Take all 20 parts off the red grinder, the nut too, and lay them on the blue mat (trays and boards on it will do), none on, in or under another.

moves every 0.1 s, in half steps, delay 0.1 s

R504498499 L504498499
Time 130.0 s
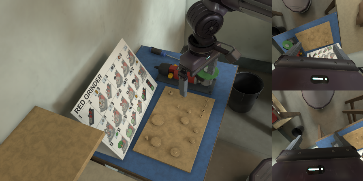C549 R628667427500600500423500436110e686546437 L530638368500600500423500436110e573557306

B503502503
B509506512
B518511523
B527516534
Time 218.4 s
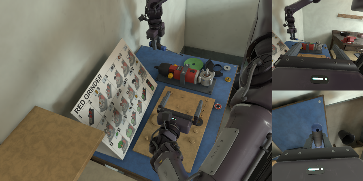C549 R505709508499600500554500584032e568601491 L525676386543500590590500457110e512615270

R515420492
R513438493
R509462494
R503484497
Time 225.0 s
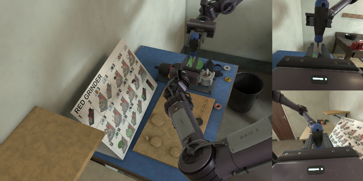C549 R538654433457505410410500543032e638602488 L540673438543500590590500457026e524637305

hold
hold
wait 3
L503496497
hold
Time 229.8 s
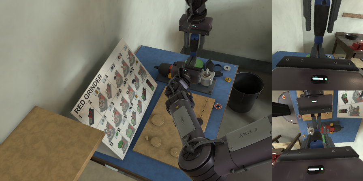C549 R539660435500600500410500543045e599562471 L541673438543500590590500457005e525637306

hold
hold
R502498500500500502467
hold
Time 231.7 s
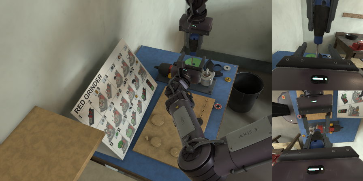C549 R539660435500600500410500543032e599562471 L540673438543500590590500457075e524637305

R505500497498512500500 L481500451
R508500498498534500500 L479504433502500500500
R512498497500558500500 L490510426
R516498498502582500500e502510508 L506516426
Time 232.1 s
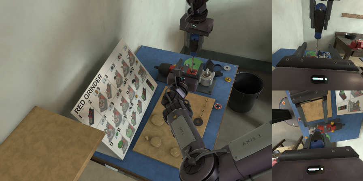C549 R541660435500600500423500564032e600564473 L536674425543500590590500457075e525634294

R518500498500596500500e504512509 L519520435
R520502499500602500500e505518511 L521518453
R521502501500604500500e507520513 L516512473
R518500499500604500500e507516511 L510506489
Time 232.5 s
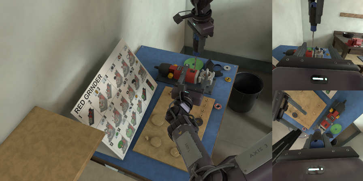C549 R544660435500600500488500599032e602567475 L540678414543500590590500457075e527633286

R518500499500604500500e507502504 L503500497
R518500498500604500500e507496502
R520500497500604500500e508504506
R520500497500604500500e506510507
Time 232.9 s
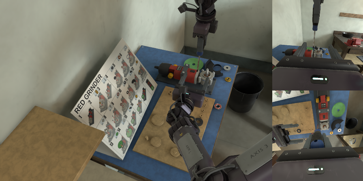C549 R547661435500600500555500584032e604567476 L540678414543500590590500457075e527633286

R520500499500604500500e506498500
R520500499500604500500e509496502
R518500498500606500500e508508508
R518500498500604500500e506512507
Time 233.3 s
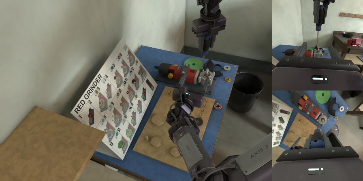C549 R552661435500600500600500509032e607568478 L540678414543500590590500457075e527633286

R520502499500604500500e506496500
R520500499500604500500e506494499
R518500498500604500500e508506506
R518500498500604500500e506514509
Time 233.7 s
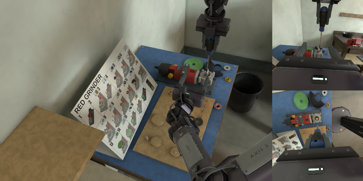C549 R556662434500600500576500436032e609568479 L540678414543500590590500457075e527633286

R520500499500604500500e507504504
R520500499500604500500e508492500
R518506498500602500500e504500501
R518512498500598500500e503512505
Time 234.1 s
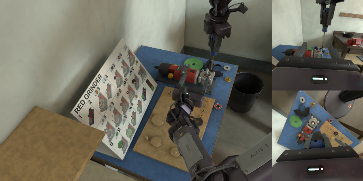C549 R559662434500600500508500400032e612569480 L540678414543500590590500457075e527633286

R516524498500576500500e500520508
R508536498500542500500e489524505
R504532499500518500500e488516501
R502514500
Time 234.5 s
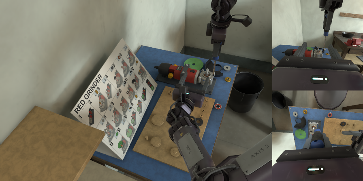C549 R561669434500600500470500405032e611573481 L540678414543500590590500457075e527633286

hold
R503498497
hold
hold
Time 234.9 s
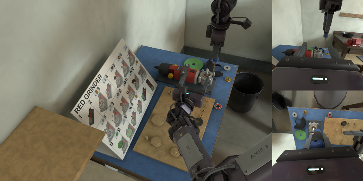C549 R561670434500600500470500405032e611573481 L540678414543500590590500457075e527633286

R502498500
L502500501
R504498499 L502500501
hold
hold
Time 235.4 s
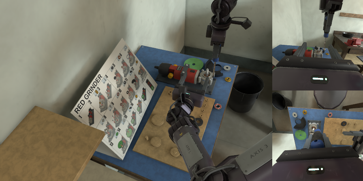C549 R561670434500600500470500405032e611573481 L540678414543500590590500457075e527633286

R502498500
hold
R500502500501506504500
R498506499504512507500
R500508498
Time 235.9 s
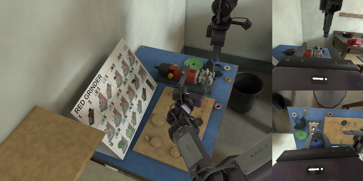C549 R561670435497600502466501406032e611573482 L540678414543500590590500457075e527633286

R501508498500502502500
R502508500
R502508500
R502508500
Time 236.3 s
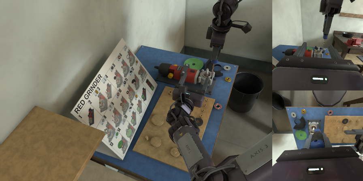C549 R561673434497600502465501406032e610575482 L540678414543500590590500457075e527633286

R502508500
R502508500
R501508498500492500500
R503506497500452500500
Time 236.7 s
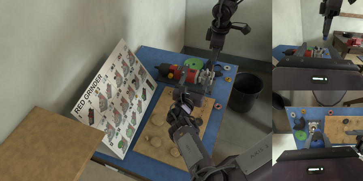C549 R561674434497600502467501405032e610575482 L540678414543500590590500457075e527633286

R504506499500408500500e504496501
R502506500498390500500e506490499
R502506500500386500500
R503506497500384500500e500490498
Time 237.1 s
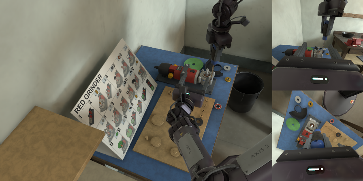C549 R561674434496600498542500409032e611573482 L540678414543500590590500457075e527633287

R503506497500384502500
R504506499500386502500e498508500
R504506499500384500500
R504504499500384500500
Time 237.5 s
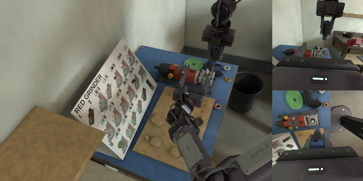C549 R561674434499600496596500473032e611573482 L540678414543500590590500457075e527633287

R504504499500386502500
R502504500500386502500
R502504500500384500500e487502497
R502504501500386502500
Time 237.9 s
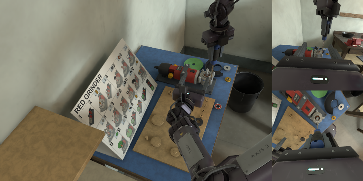C549 R561674434503600496582500557032e609572480 L540678414543500590590500457075e527633287

R502504501499386502500
R502504501499386502500
R502504500500384502500e486500495
R502504500500384502500
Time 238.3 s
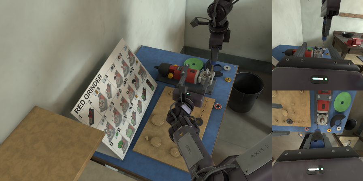C549 R562674434505600499510501600032e607570479 L540678414543500590590500457075e527633287

R500504500498386500500
R500504500498386500500
R502504500499384502500e493502496
R502504500499384502500
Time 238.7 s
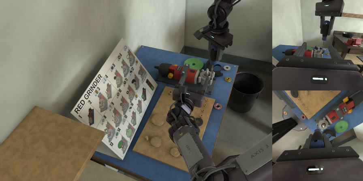C549 R561674435504600503430501572032e605569478 L540678414543500590590500457075e527633287

R500504500498386500500
R500504500498386500500e500508502
R501504498498384500500
R501504498498384500500
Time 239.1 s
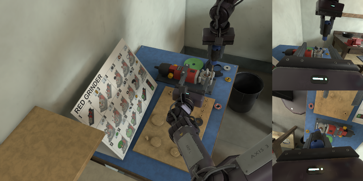C549 R561674435501600505400501493032e606568478 L540678414543500590590500457075e527633287

R501504498498394500500
R501504498498434500500
hold
R502504500500496500500
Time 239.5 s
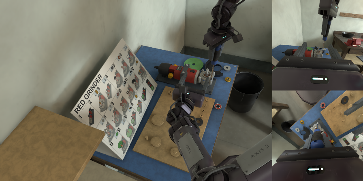C549 R561674435499600504416501445032e607567478 L540678414543500590590500457075e527633287

hold
R504504499500504500500
R504498499500528500500
R504490499500556500500
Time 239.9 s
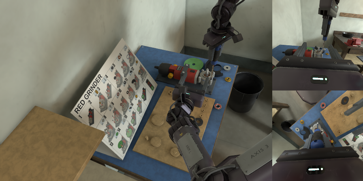C549 R561674435499600504412501452032e606568478 L540678414543500590590500457075e527633287

R504490499500586500500
R503494497500606502500e497510503
R503498497500614502500
R503498497500618500500
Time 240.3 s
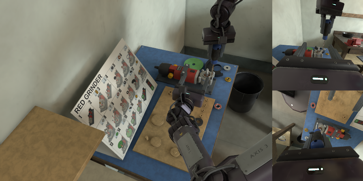C549 R561673435502600504403501524032e606570479 L540678414543500590590500457075e527633286

R504498499500618500500e499514504
R502498500500616500500
R501498498500616500500
R503500497500618500500e503516505
